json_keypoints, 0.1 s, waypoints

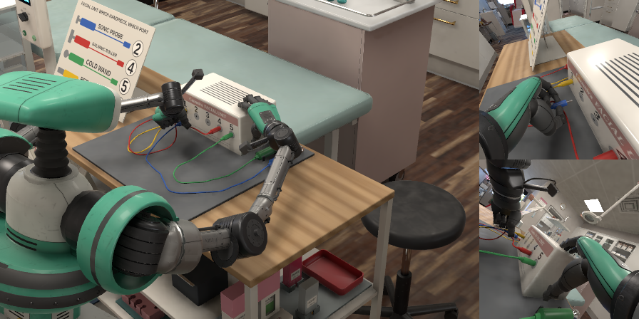R 740 22 97, 39 64 -66, 33 57 75, 96, tips 15 -12 123, 21 106 124, 4 106 125, -13 107 122, -28 104 102. L 691 217 54, 46 -8 -88, -18 -98 0, 0, tips 17 -36 106, 18 -57 108, 6 -45 63, -10 -43 56, -22 -42 51. Base. Camera -636 -996 1037, 68 52 -52, 60 -80 -2
{"right": {"points": [693.1, -54.6, 175.7, 721.1, -10.6, 53.1, 759.4, 55.5, 140.4], "thumb": [15.0, -12.3, 123.0], "index": [20.8, 105.7, 123.8], "middle": [4.1, 106.4, 125.1], "ring": [-12.9, 106.7, 121.6], "little": [-28.1, 104.4, 102.2]}, "left": {"points": [635.6, 227.5, 160.6, 688.9, 207.5, 54.5, 692.7, 227.5, 54.5], "thumb": [17.5, -35.5, 106.0], "index": [18.5, -56.6, 108.0], "middle": [6.4, -45.2, 62.7], "ring": [-10.1, -43.1, 55.7], "little": [-22.0, -41.8, 50.5]}, "base": [0.0, 0.0, 0.000]}

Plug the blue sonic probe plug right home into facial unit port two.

{"right": {"points": [694.7, -53.2, 162.9, 720.8, -10.8, 41.0, 758.4, 53.8, 119.8], "thumb": [14.9, -12.0, 123.1], "index": [22.2, 91.3, 127.8], "middle": [5.3, 86.3, 126.2], "ring": [-13.0, 106.6, 121.6], "little": [-28.1, 104.3, 102.2]}, "left": {"points": [654.7, 222.1, 161.3, 703.4, 205.5, 52.5, 706.2, 225.3, 52.5], "thumb": [19.1, -51.2, 96.9], "index": [21.6, -41.4, 98.2], "middle": [6.4, -44.5, 62.5], "ring": [-10.2, -43.3, 55.6], "little": [-21.3, -40.8, 51.3]}, "base": [0.3, -0.1, -0.001]}
